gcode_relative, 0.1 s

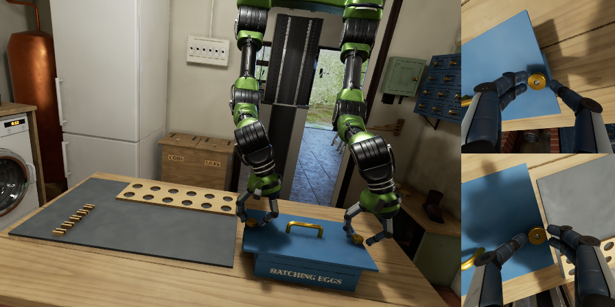R 648 -141 107, -3 -15 -99, -21 -97 15, 32, tips 0 -26 145, 12 22 146, -12 23 146. L 658 158 107, -7 -13 -99, 45 88 -15, 34, tips 0 26 145, 12 -24 146, -12 -25 146. Base. Camera 1277 -205 501, -95 -3 -32, -7 99 12

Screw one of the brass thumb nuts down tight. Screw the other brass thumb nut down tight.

T1 G91 G1 X-1.0 Y-0.5 Z0.0 A0.3 B-0.2 C12.7 S34.9
T1 M100 (thumb) 0.0 -1.2 0.1
T2 G91 G1 X-1.0 Y0.3 Z0.2 A0.0 B-0.1 C12.8 S35.2
